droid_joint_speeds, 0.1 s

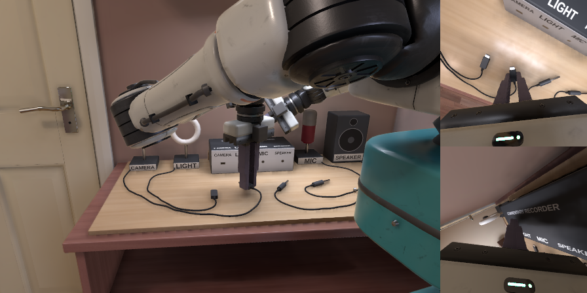R joints 83 11 -110 49 -19 34 -138, 654 82 112, 24 81 -54, -61 -30 -73, 0. L joints 62 30 -69 96 66 -98 82, 466 133 44, 0 0 -100, 38 -93 0, 16. Torso joints 390. Base. Camera -162 397 369, 91 -27 -32, -29 -96 -1

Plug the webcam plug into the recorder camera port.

[-0.17, -0.11, 0.07, -0.25, -0.01, 0.08, -0.12, 1.00, 0.21, -0.11, -0.02, -0.61, 0.14, 0.04, -1.13, 1.00, -0.001, 0.000, 0.000, 0.00]
